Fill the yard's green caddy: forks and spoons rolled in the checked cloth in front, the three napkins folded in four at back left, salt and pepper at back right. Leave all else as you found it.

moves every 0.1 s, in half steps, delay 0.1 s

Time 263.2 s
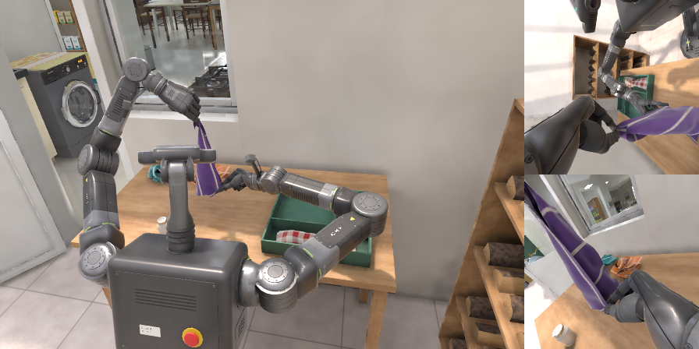C533 R455676511412547493492500600000t514541625i517550625m506544570r490540562l479539556e563659444 L441614517541579546430495571000t516460623i516446624m507455563r490457556l478458551e368632487

Rm500500497r500500497l500500498
Rm500500497r500500497l500500498
Rm500500497l500500498
Rm500500497r500501498l500501498
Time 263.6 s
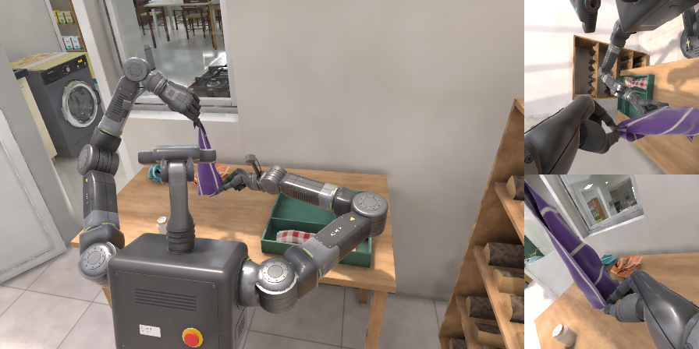C533 R455676511412547493492500600000t514541625i517550625m506544567r490540559l479539553e563659444 L441614517541579546430495571000t516460623i516446624m507455563r490457556l478458551e368632487

Rm501500497
hold
Rm500501498r499501499l500501499
hold
Rm500501499l500501499
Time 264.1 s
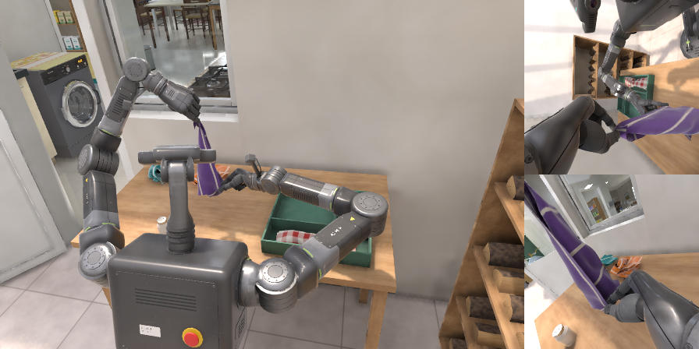C533 R455676511412547493492500600000t514541625i517550625m507544563r490541557l479541552e563659444 L441614517541579546430495571000t516460623i516446624m507455563r490457556l478458551e368632487

Rr500501499
hold
Rr500502499
L498498498
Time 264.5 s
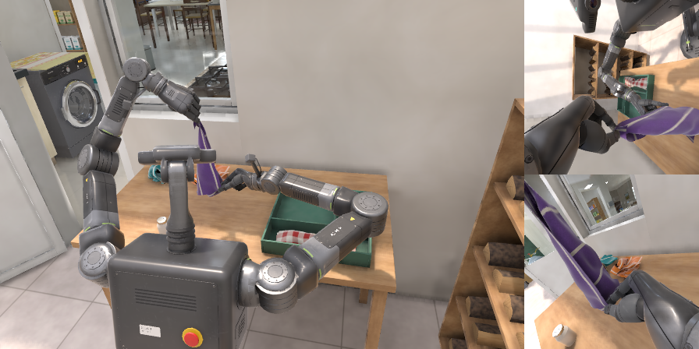C533 R455676511412547493492500600000t514541625i517550625m507545563r490542556l478541551e563659444 L441614517541579546430495571000t516460623i517446624m507455563r490457556l478458551e368632487

R504494498500502496500 L494498501500498498500
R508488499501502494500 L490500503498496498500
R512480499501502490500 L486502505496492498500
R514478501501502490500 L486502505494492501500
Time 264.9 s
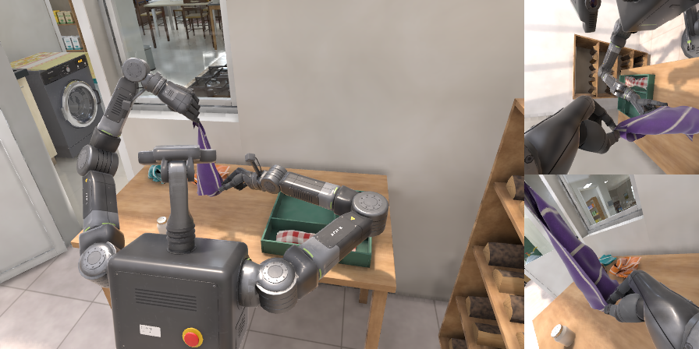C533 R456675511413549494493499600000t514541625i517550625m507545563r490543556l478541551e563658444 L440614518541579546429496570000t516460623i517446624m507455563r490457556l478458551e367632487

R516476503503504488500 L485504507494490499500
R518474502503504486500 L483504509492490499500
R518470502503504484500 L481504510492488499500
R518468502503506484500 L479502510492486499500
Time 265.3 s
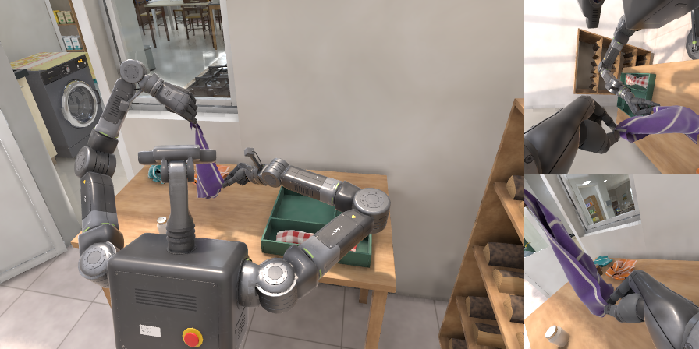C533 R459672512417556497495499600000t514541625i517550625m507545563r490543556l478541551e563655443 L437615519539581545425499566000t516460623i517446624m507455563r490457556l478458551e365633487

R520470502502506482500 L477502512492486499500
R522470504502506480500 L477502512490486499500
R522468504504504480500 L475502514490486499500
R522466504504506480500 L477504514490484499500
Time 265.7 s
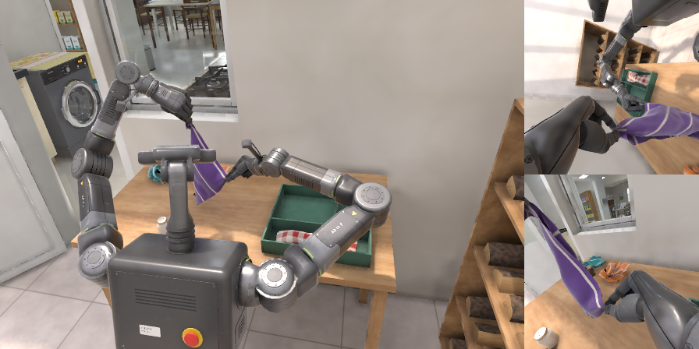C533 R464666513425567501499497600000t514541625i517550625m507545563r490543556l478541551e563648441 L432616522535583543419504558000t516460623i517446624m507455563r490457556l478458551e362635486

R524464504504506478500e492462495 L475504514490484497500
R522462504502506478500e488460495 L477506514490484497500
R520460504502506478500e486460497 L477508514490484497500
R519458506504506478500 L479510514488482499500
